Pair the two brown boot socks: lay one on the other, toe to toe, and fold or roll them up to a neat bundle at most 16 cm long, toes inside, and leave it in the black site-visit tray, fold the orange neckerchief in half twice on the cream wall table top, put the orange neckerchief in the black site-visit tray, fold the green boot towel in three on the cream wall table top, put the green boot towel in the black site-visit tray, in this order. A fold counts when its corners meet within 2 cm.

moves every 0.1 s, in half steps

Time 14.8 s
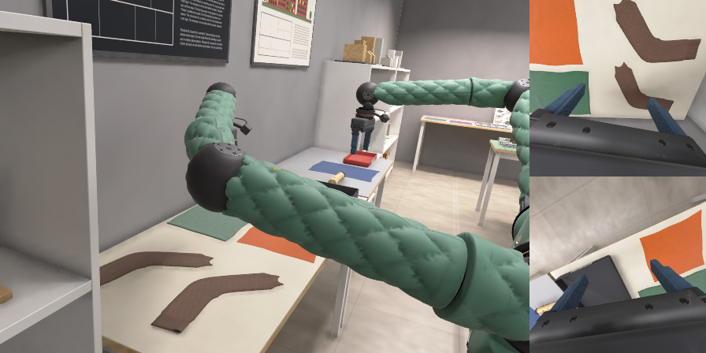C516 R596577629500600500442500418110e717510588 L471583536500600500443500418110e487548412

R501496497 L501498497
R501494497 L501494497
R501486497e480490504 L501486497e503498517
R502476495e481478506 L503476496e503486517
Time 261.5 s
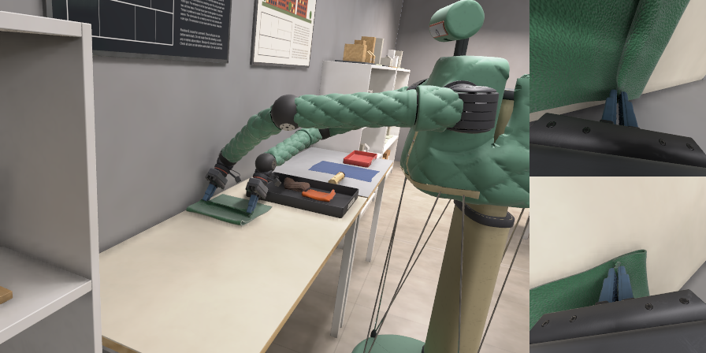C516 R496648627477582447464443426005e581575755 L448648651463580453469442424006e526538582

L503496496
hold
hold
hold
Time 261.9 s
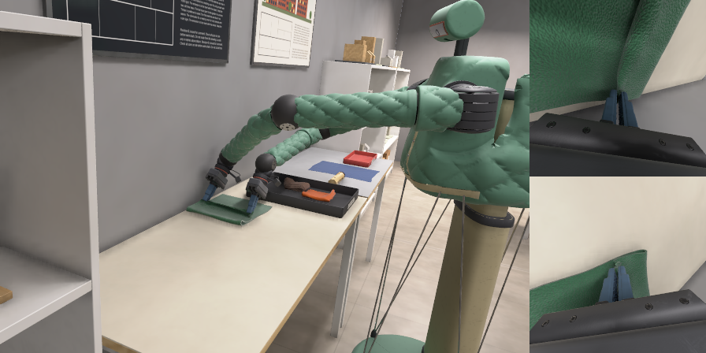C516 R496648626477582448464443426005e581575755 L448648651463580454469442424006e526538582

R503496496 L503498496
R503496494
hold
hold
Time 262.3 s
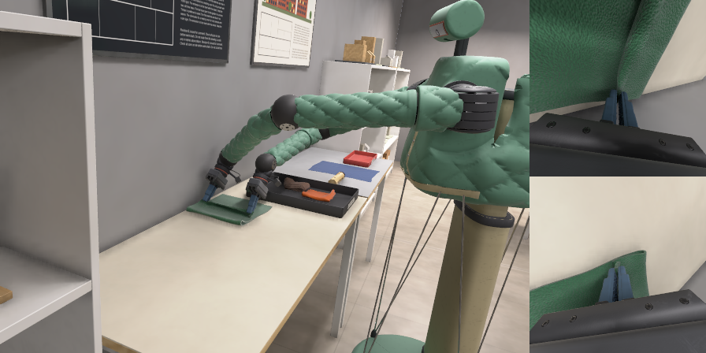C516 R496648626477582448464443426005e581575755 L448648651463580454469442424006e525538582

hold
hold
R502498499499500503540 L503496496498500501539
hold
R503498498500500500500
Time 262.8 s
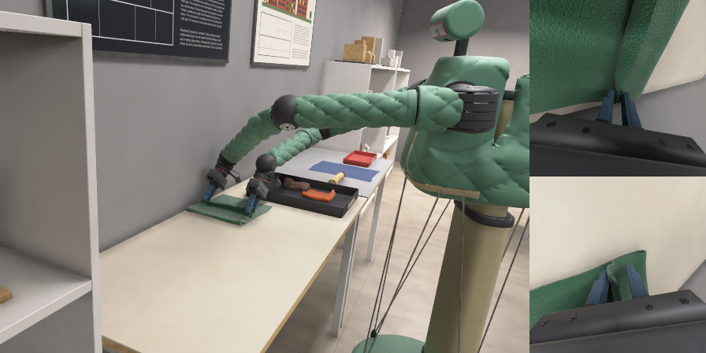C516 R496648626476582447465442426043e581575755 L448648651463580453470442425025e526538582

hold
hold
R501496497
R505490504 L506490506502500499500
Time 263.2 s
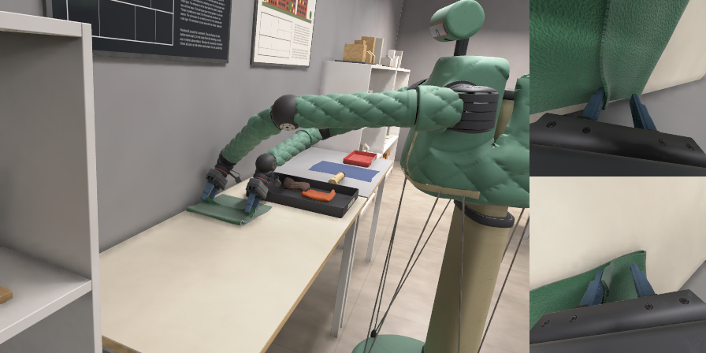C516 R496648626477582447465442426045e581575755 L448648651463580453469442425045e526538582

R511480519502500499500 L511480519
R518468533515500494500 L518468533515502494500
R524456546535498485500 L526454547535504485500
R528448555551498476500e449422487 L527446553552504478500
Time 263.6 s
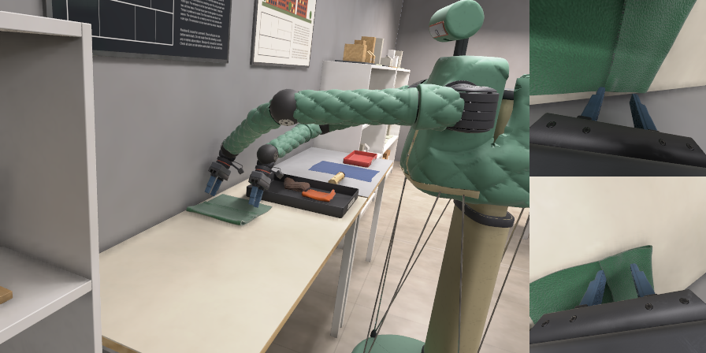C516 R500641635483591461461458418045e580568758 L452641660468589468464457417045e524534578

R531448560561500473500 L530450559561504473500
R535456572557500475500 L534458568557504475500
R541474585540500482500 L538472580540504482500
R543492593522498490500e525474536 L541492587521502493500
